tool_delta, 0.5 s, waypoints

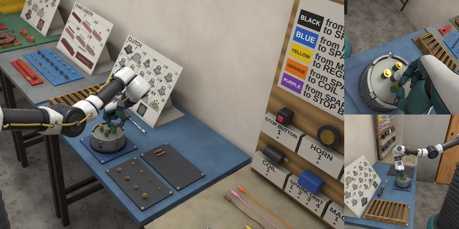R -169 895 1194, 2 100 -6, -90 5 43, 0, tips 18 35 107, 19 55 108, 6 45 62, -10 42 56, -22 42 51. Base. Camera 1852, 4 57 82, 100 -7 0

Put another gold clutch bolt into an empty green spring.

R499499501499501532499t501511494i502490494m500499501r500501500l500500500
